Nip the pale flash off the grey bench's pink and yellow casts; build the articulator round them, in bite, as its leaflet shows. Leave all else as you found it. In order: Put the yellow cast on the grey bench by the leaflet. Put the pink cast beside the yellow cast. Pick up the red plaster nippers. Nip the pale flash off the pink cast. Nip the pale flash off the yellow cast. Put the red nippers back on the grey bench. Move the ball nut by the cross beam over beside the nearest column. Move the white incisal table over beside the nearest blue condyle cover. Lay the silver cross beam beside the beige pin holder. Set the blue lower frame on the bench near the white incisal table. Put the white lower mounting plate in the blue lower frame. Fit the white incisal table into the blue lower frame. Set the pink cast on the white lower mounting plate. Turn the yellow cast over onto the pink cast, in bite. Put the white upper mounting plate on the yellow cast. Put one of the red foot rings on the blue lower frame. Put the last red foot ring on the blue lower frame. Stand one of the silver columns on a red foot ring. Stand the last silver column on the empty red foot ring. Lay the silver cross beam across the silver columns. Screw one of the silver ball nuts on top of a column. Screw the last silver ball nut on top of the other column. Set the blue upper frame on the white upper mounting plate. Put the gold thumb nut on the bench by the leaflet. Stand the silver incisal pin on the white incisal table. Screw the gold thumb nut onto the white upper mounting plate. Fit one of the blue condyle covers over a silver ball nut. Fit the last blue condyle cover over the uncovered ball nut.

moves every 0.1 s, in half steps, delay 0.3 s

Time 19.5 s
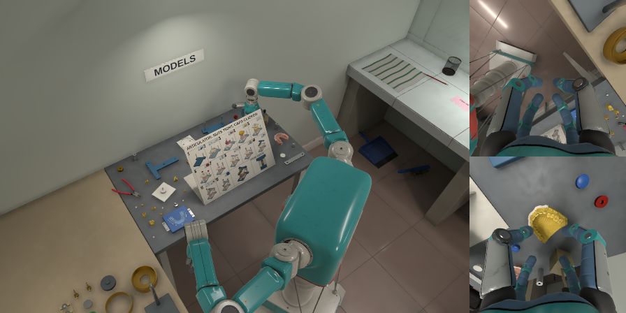C550 R532848606499600500558500582062t500462623i537500623m500537623r463500623e600786580 L479826400500600500418500443026t500520623i520500623m500480623r480500623e503777331

Rt500519500r482500500
Rt500528490r488500500
Rt500532480i505500499
Rt500528480
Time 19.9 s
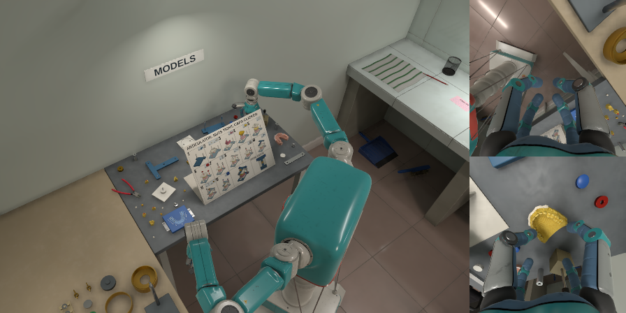C550 R532848606499600500558500582065t500471625i550500624m500549624r451500624e600786580 L479826400500600500418500443026t500520623i520500623m500480623r480500623e503777331

Rt500521482
Rt500517484
Rt500514485
hold
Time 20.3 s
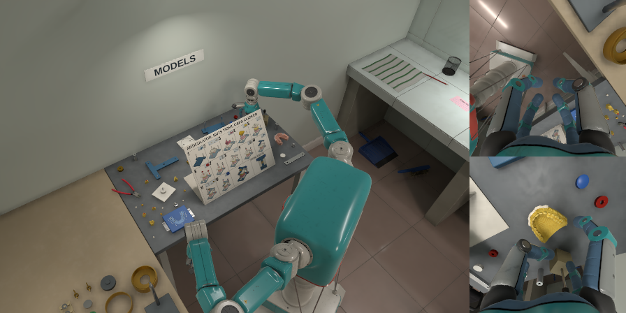C550 R532848606499600500558500582035t500507606i557500623m500556623r443500624e600786580 L479826400500600500418500443026t500520623i520500623m500480623r480500623e503777331

hold
Rt500500495
R500500500
R496508498
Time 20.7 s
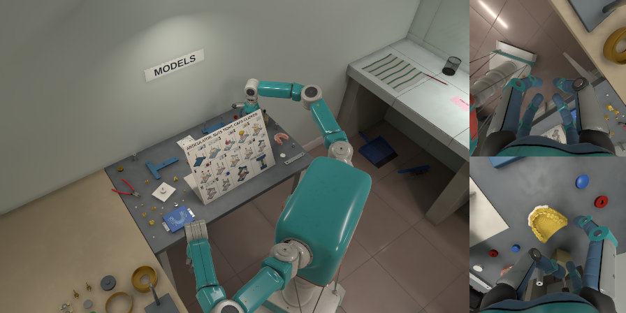C550 R532848606499600500558500582019t500524590i558500623m500556623r443500624e600786580 L479826400500600500418500443026t500520623i520500623m500480623r480500623e503777331

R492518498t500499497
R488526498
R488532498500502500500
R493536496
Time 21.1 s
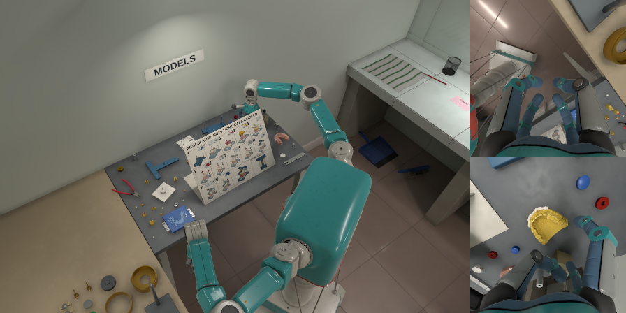C550 R531850606499600500558500582019t500523585i558500623m500556623r443500624e599787580 L479826400500600500418500443026t500520623i520500623m500480623r480500623e503777331

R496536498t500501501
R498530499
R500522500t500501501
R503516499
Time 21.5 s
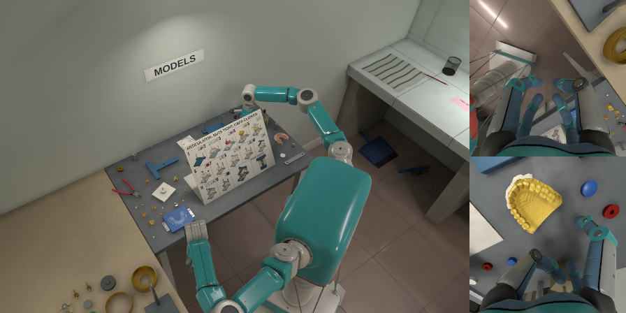C550 R529858606500600500558500581020t500523583i558500623m500556623r443500624e596791580 L479826400500600500418500443026t500520623i520500623m500480623r480500623e503777331

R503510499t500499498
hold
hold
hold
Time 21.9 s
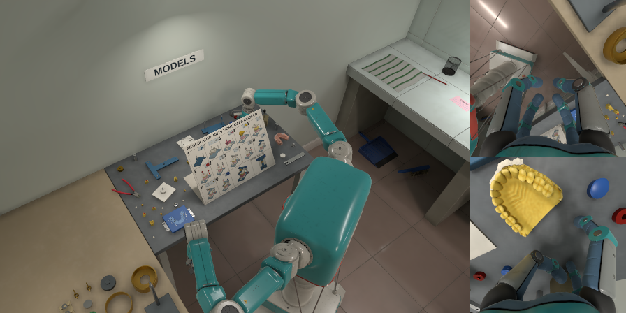C550 R529863606500600500558500581019t500524584i558500623m500556623r443500624e595794580 L479826400500600500418500443026t500520623i520500623m500480623r480500623e503777331

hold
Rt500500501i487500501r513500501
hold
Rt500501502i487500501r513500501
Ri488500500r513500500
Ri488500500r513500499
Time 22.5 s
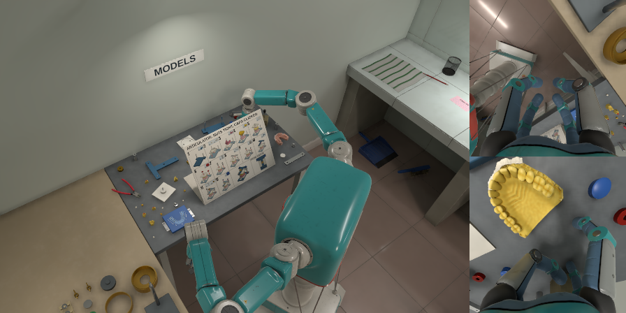C550 R529863606499600500558500581020t500523583i552500624m500556623r448500624e595794580 L479826400500600500418500443026t500520623i520500623m500480623r480500623e503777331

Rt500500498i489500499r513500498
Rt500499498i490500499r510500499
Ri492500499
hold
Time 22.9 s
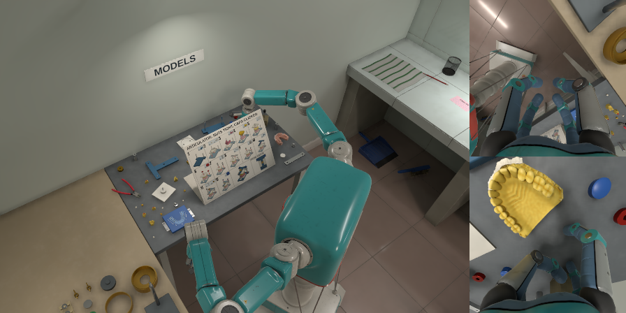C550 R529863606499600500558500581019t500524584i538500624m500556623r463500624e595794580 L479826400500600500418500443026t500520623i520500623m500480623r480500623e503777331

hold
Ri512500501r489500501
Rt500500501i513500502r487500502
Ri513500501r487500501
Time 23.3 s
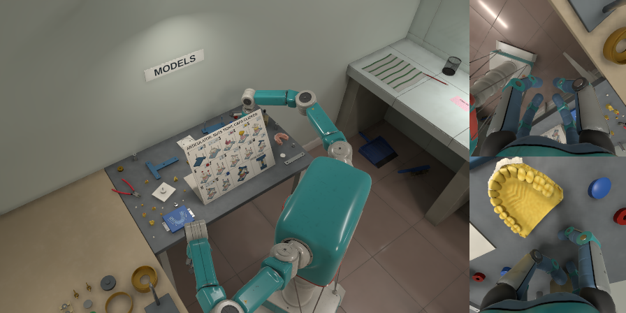C550 R529863606499600500558500581020t500523582i529500623m500556623r471500623e595794580 L479826400500600500418500443026t500520623i520500623m500480623r480500623e503777331

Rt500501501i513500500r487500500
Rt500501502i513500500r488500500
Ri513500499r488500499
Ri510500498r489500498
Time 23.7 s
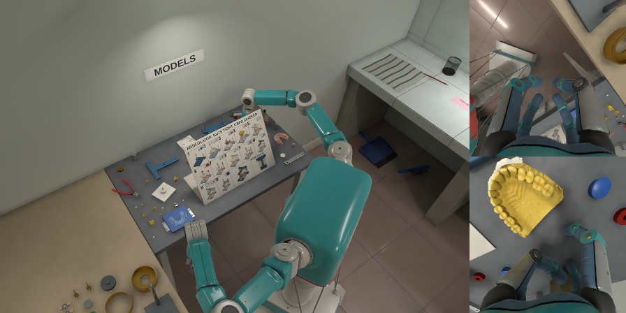C550 R529863606499600500558500581020t500523583i541500625m500556623r459500625e595794580 L479826400500600500418500443026t500520623i520500623m500480623r480500623e503777331

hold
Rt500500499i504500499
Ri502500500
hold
